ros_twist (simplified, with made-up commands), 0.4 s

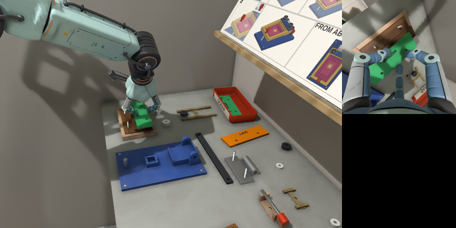R 467 139 77, 15 46 -88, 96 14 23, 39, tips 0 -30 146, 20 12 145, -24 16 146. Base. Camera 145 -558 523, 45 72 -53, 85 -53 0

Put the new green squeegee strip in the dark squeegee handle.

twist: {linear: {x: -0.019, y: 0.023, z: 0.000}, angular: {x: -0.01, y: 0.00, z: 0.00}}
gripper: {position: 0.025}
thumb: {thumb_x: 0.000, thumb_y: 0.000, thumb_z: 0.000}
index: {index_x: 0.000, index_y: 0.000, index_z: 0.000}
middle: {middle_x: 0.000, middle_y: 0.000, middle_z: 0.000}
cmd_vel: {linear: {x: 0.000, y: 0.000}, angular: {z: 0.000}}
